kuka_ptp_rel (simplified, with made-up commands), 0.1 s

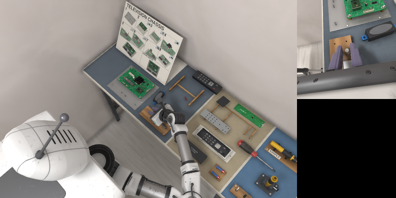R joints 73 82 -96 128 -66 51 -46, 612 119 39, 1 77 -64, 100 -1 0, 18. Torso joints 542. Base. Camera 245 -395 1282, 28 41 -87, 70 -71 -10

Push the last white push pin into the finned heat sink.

PTP_REL {A1 0.08, A2 -0.11, A3 -0.03, A4 0.00, A5 0.02, A6 -0.04, A7 -0.10}
GRIP(3.2)
